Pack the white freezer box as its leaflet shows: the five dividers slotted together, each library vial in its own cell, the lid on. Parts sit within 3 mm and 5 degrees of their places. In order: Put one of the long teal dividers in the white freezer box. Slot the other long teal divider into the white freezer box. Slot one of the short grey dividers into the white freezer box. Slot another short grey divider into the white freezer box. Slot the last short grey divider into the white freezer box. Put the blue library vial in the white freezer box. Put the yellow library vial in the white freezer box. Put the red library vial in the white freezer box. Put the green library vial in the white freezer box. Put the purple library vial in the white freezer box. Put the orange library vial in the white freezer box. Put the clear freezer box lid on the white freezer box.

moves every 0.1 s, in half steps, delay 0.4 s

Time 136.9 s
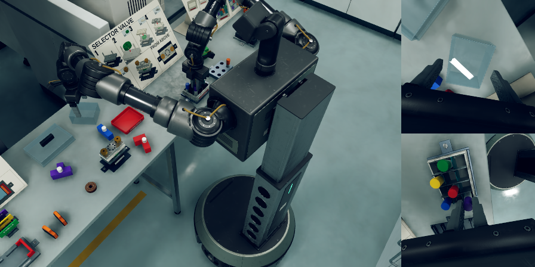C553 R495792533500600500579500439016e527689575 L374793507500600500504500600094e416708463

hold
R500500500
hold
R500500500502500499511
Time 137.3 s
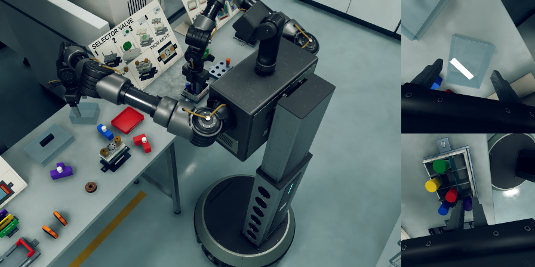C553 R495796533500600500579500439016e525692575 L374793507500600500504500600094e416708463

hold
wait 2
R501490502
R501470502
R511456512
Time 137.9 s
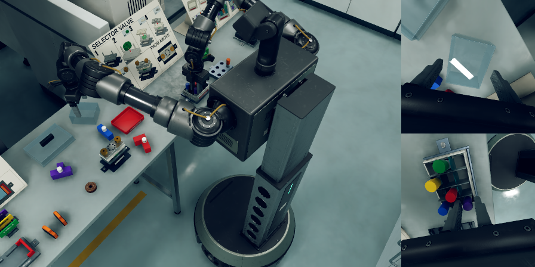C553 R495796533500600501579500439027e525692574 L374793507500600500504500600094e416708463

R529454534e547460528
R547466560e565466547
R561482577e576478559
R567496585e581492566
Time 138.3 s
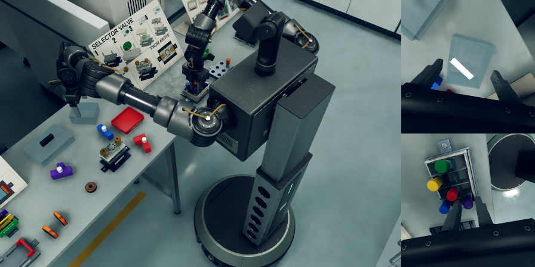C553 R495792534500600501579500439027e527688575 L374793507500600500504500600094e416708463

R567500585e586498567
R568500582e587502561
R568500582500500500500e594502556
R569500584e597504551
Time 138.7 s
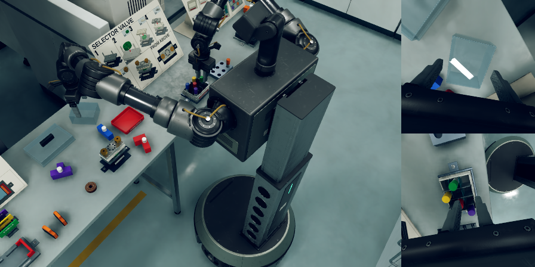C553 R505786546500600501579500439027e542683587 L374793507500600500504500600094e416708463

R567500585e600508545
R564502580e597510537
R558504572e590512530
R544512555e564522526
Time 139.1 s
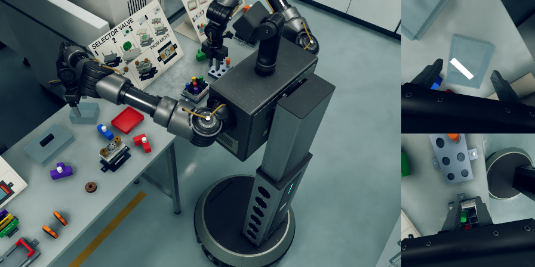C553 R517786561500600500580500439027e556684596 L374793507500600500504500600094e416708463

R524524530e532538524
R508528511e504538517
Re499522508
hold
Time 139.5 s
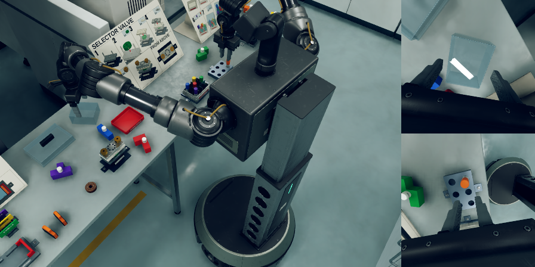C553 R532787579500600500579500439027e579687605 L374793507500600500504500600094e416708463

hold
hold
hold
R500500500
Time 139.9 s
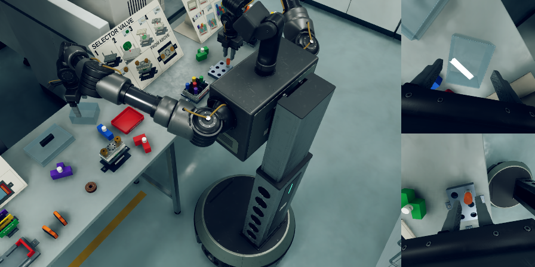C553 R533791582500600500580500439027e580692608 L374793507500600500504500600094e416708463

R500508500
R500520500
R502528499
R500528500
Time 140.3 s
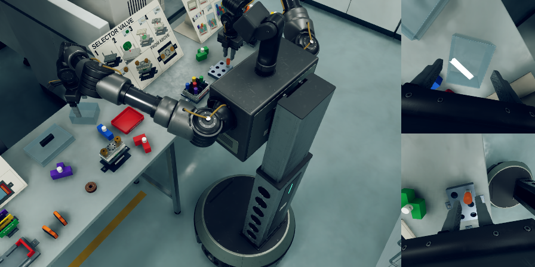C553 R534791582500600500579500439027e580692608 L374793507500600500504500600094e416708463

R500520500
R500510500
hold
hold
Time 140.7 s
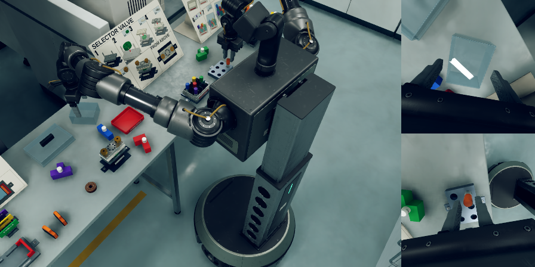C553 R534794582500600500579500439027e579695608 L374793507500600500504500600094e416708463

R502500499500500500473
hold
hold
hold
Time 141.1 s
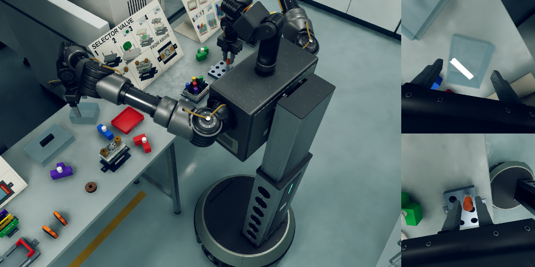C553 R533797582500600500579500439027e578697609 L374793507500600500504500600094e416708463

hold
hold
R500476500
R500450500
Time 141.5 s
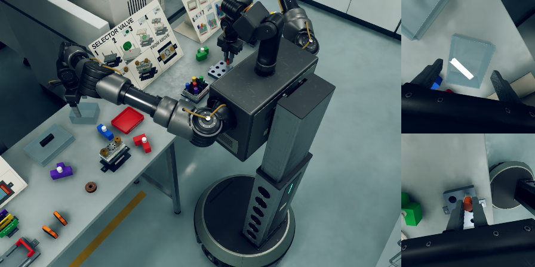C553 R534797582500600500579500439016e578697609 L374793507500600500504500600094e416708463

R500422500
R497410495e523436477
R479420473e494436470
R459444448e455450468
R441472427e420468466
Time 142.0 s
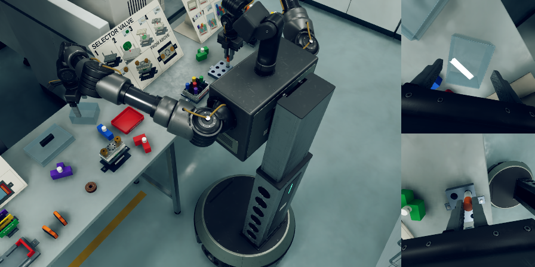C553 R534788582500600500579500439016e582691607 L374793507500600500504500600094e416708463

R431490416e403480463
R427500410e394488457
R427500410e395490452
R428500409e400494445
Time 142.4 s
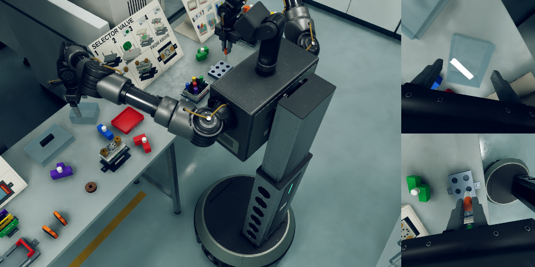C553 R527776573500600501579500439016e574680601 L374793507500600500504500600094e416708463

R431502412e408496442
R445514429
R459524448
R479534473
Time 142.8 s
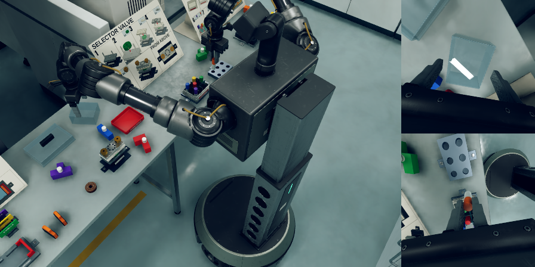C553 R513776557501600501579500439016e558678594 L374793507500600500504500600094e416708463

R494538492
R501526502
R501510502
R500500500
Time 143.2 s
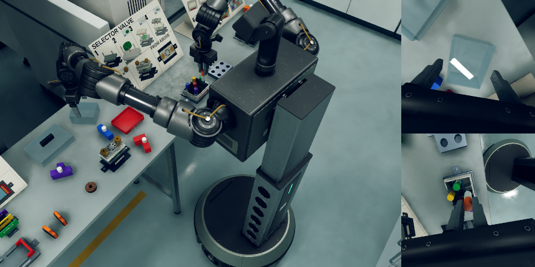C553 R502780543501600500580500439016e539681583 L374793507500600500504500600094e416708463

hold
hold
R500510500
R500520500
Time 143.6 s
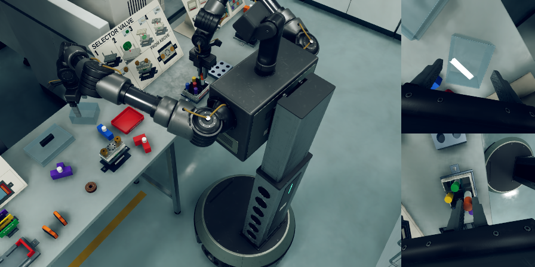C553 R502784543500600500579500439016e538684583 L374793507500600500504500600094e416708463

R500530500
R500536500
R500540500
R500540500
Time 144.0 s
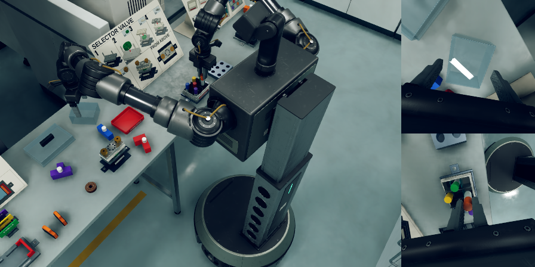C553 R502786543500600500579500439016e537685583 L374793507500600500504500600094e416708463

R501530502
R503520500
hold
hold
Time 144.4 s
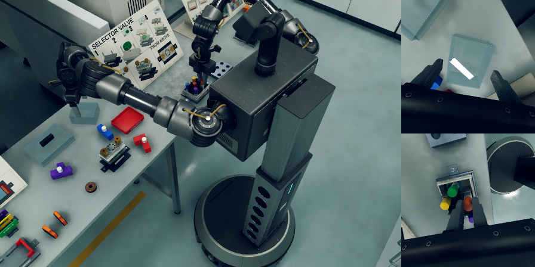C553 R502793543500600500579500439016e534692584 L374793507500600500504500600094e416708463

hold
R500500500500500500511 L503514500
L504528499
L503534500
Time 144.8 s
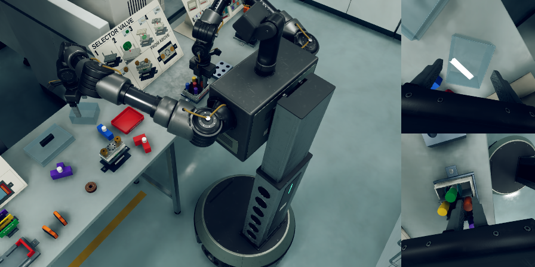C553 R502796543500600500579500439016e533694585 L374793507500600500504500600094e416708463

L500530500
L500520500
L502508499
hold
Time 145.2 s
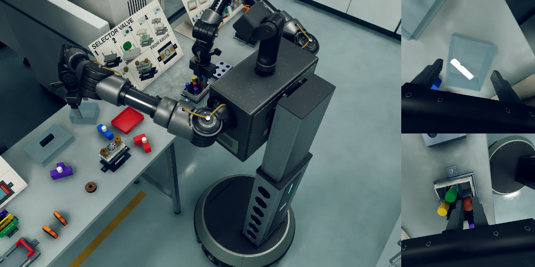C553 R502796543500600500579500439024e533694585 L375796507500600500504500600094e416709463

hold
hold
L500498500500500500474
hold
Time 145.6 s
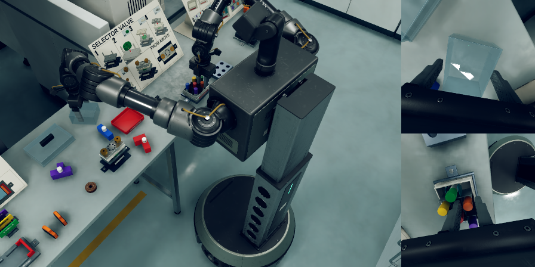C553 R502796543500600500579500439027e533694585 L375800507500600500504500600094e415712463

hold
hold
hold
hold
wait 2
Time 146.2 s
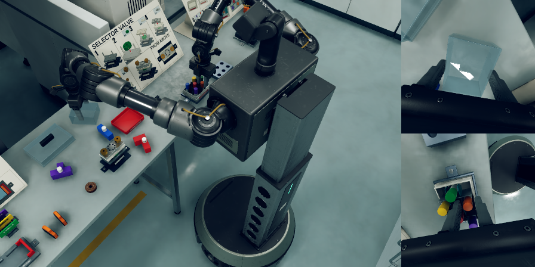C553 R502796543500600500579500439027e533694585 L375800507500600500504500600081e415712463

R502480499e505478494 L500480500
R501458502 L500456500
R504434509 L504426499
R513424522 L512408499
R527436549 L534406496500496500500
R540458574 L557422491498490501500
R548474589 L582452488498482501500e497450441
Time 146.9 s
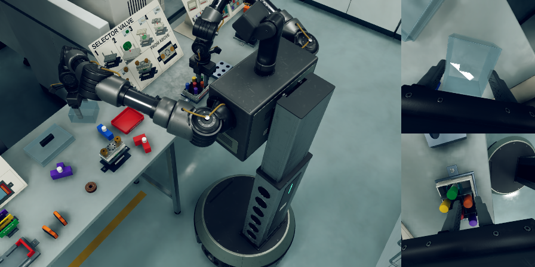C553 R502791543500600500580500439027e536687584 L374794507500600500504500600081e416707462

R547480591e590488544 L600480486499478498500e495462437
R548484593e589492540 L611496483500476497500e496474442
R547482594e589496535 L613500484500476497500e501474456
R549482593e588500531 L615500490500476497500e503480473
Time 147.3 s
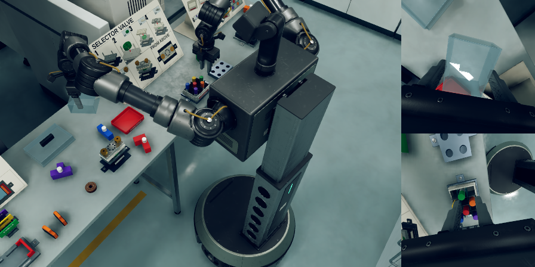C553 R507780552500600500579500439027e547681589 L381778506499600500501500600081e417698456

R547484591e583502524 L613500501500478497500e504488492
R548484593e581504521 L613500511499478498500e505494511
R545484591e575504516 L611500522499476498500e507494531
R537486574e556502510 L609502533499474498500e513494550
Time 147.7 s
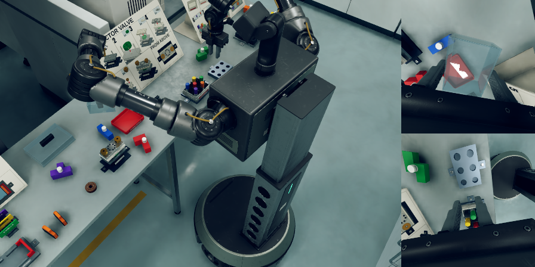C553 R517776571500600500579500439027e566680598 L402776503499600500485500599081e416691445

R526490550e538502505 L606502543500474497500e519494562
R513496525e518500502 L601502549500474497500e525494573
L598502553500476497500
R500500500 L598502556499478498500
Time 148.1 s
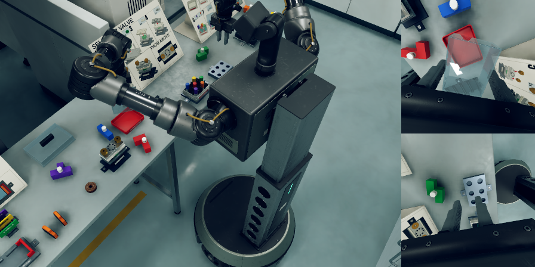C553 R526772590500600500579500439027e583681603 L424775505499600500469499595081e418688446

L596500557499478498500
L596500557500476500500
L599498557502476499500e554496580
L598500556502478499500
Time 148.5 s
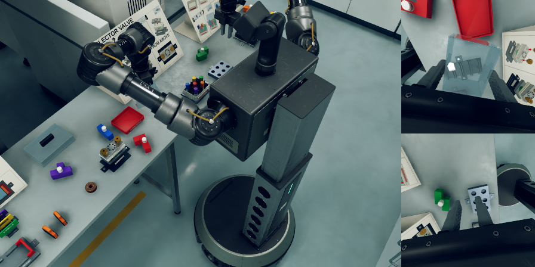C553 R530771597500600500579500439027e588681604 L448776516500600500451500587081e424687465

L595500555500478500500
L597500554500478500500e569500574
L594500554502478499500e581484566
L587500551502478499500e576486556
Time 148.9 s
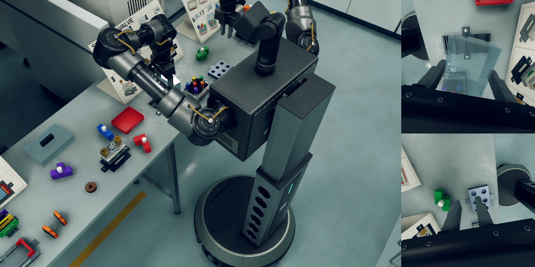C553 R530771597500600500579500439027e588681603 L467776528500600500437500578081e435687482

L577506543500480500500e567500550
L550518529500488500500
L522530514
L505522504
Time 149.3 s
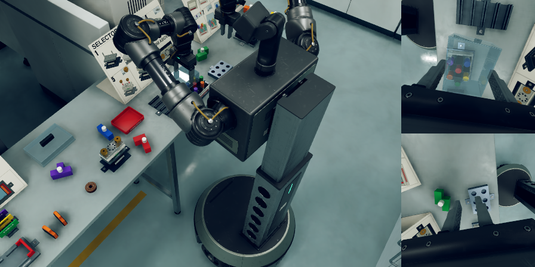C553 R530771597500600500579500439027e588681603 L487776539500600500425500567081e451685496

hold
L499500498
hold
hold
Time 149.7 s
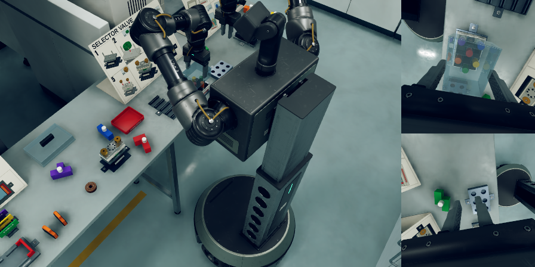C553 R530771597500600500579500439027e588681603 L496780544500600499421500561081e457689502

L499508498
L499518498
L499530498
L500536500
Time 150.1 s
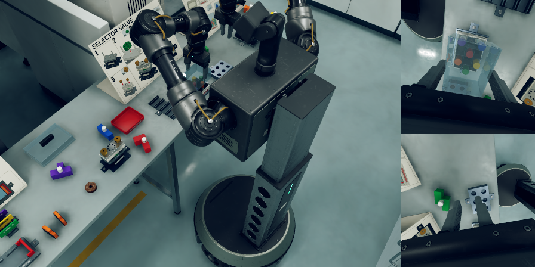C553 R530771597500600500579500439027e588681603 L496781544500600500421500561081e456689502

L500538500
L500534500
L500526500
L500518500
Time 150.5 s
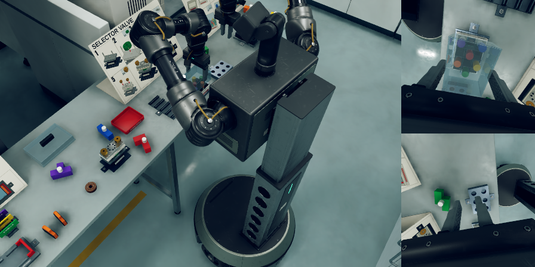C553 R530771597500600500579500439027e588681603 L496785544500600499421500561081e456693504

L499514498
L499514498
L500512500
L500510500
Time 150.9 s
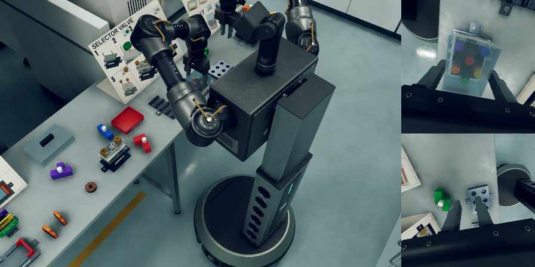C553 R530771597500600500579500439027e588681603 L496792544500600500421500561081e456697505

L502506499
hold
hold
L500500500500500500500
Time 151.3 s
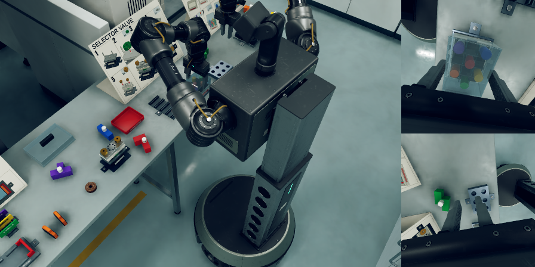C553 R530771597500600500579500439027e588681603 L495794544500600500421500561081e455699506

hold
hold
hold
L500500500500500500513
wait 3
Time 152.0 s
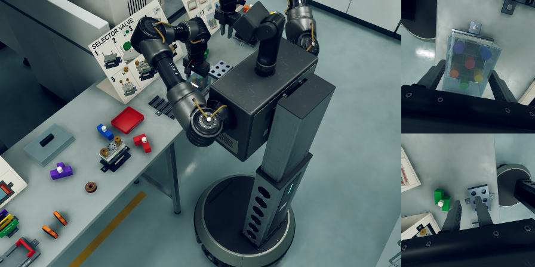C553 R530771597500600500579500439027e588681603 L496794544500600500421500561081e455699506

L500494500
L500482497
L499464496
L499440491
L495426479
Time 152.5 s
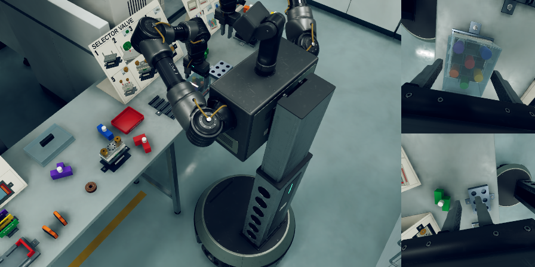C553 R530771597500600500579500439027e588681603 L496794544500600500421500561094e455699506

L487428453
L482442432
L478456420e458460444
L479466422e462466446
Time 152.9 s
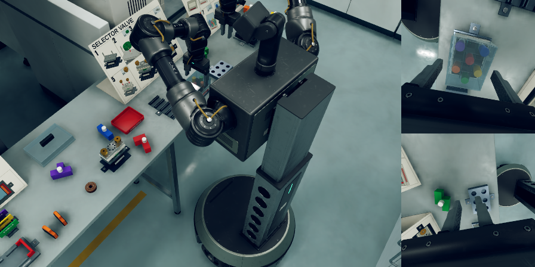C553 R530771597500600500579500439027e588681603 L495785543500600500421500561094e454691502

L483476438e469476456
L491486460
L495494482
hold
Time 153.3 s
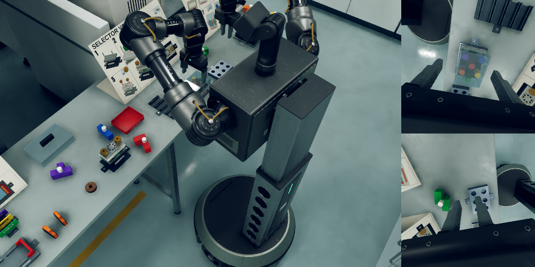C553 R530771597500600500579500439027e588681603 L492774529499600501421499561094e446683491

hold
hold
hold
hold
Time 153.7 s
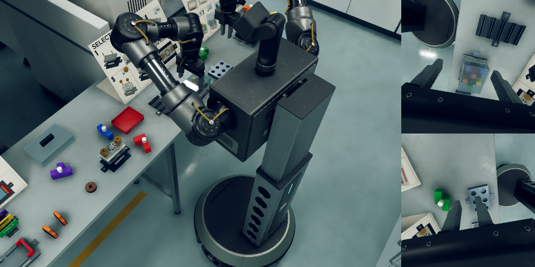C553 R530771597500600500579500439027e588681603 L490771522500600500421499561094e444681487

hold
hold
hold
hold
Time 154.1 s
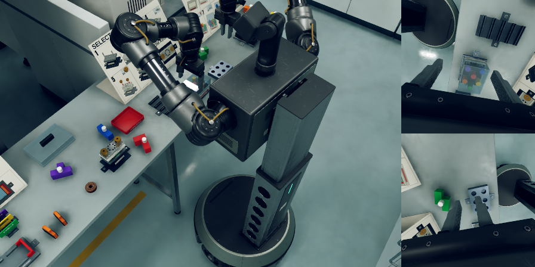C553 R530771597500600500579500439027e588681603 L490771522500600500421500561094e443681487

hold
hold
hold
hold
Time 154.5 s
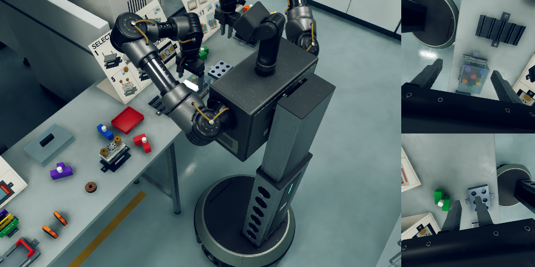C553 R530771597500600500579500439027e588681603 L490771522500600500421500561094e443681487

done
